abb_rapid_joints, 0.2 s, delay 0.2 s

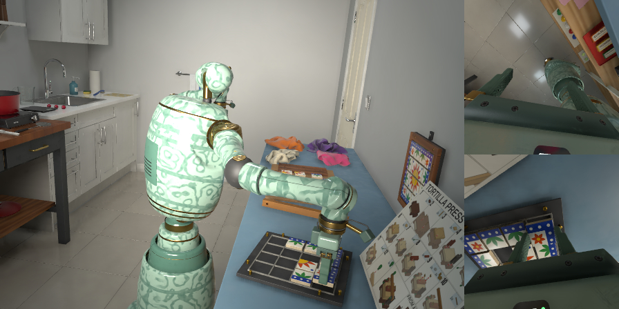R joints 113 115 -92 55 -137 115 -49, 113 -801 52, 0 0 -100, -75 -66 0, 49. L joints 118 86 -81 138 160 -134 105, 320 339 166, 0 0 -100, 0 -100 0, 110. Torso joints 248. Base. Camera -489 -1419 569, 44 86 -26, 90 -44 7
T_ROB_R: MoveAbsJ [113.4,114.5,-92.3,55.3,-137.1,115.1,-49.3], vmax, fine, tool0;
T_ROB_R: g_MoveTo 48.9;
T_ROB_L: MoveAbsJ [118.4,85.6,-81.0,138.3,160.2,-134.1,105.4], vmax, fine, tool0;
T_ROB_L: g_MoveTo 110.0;
Set_torso [248.5];
Set_base [0.0,0.0,0.0];

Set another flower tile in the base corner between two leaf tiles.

T_ROB_R: MoveAbsJ [114.5,114.4,-94.0,55.0,-136.5,113.9,-48.6], vmax, fine, tool0;
T_ROB_R: g_MoveTo 39.1;
Set_base [0.0,0.1,0.0];
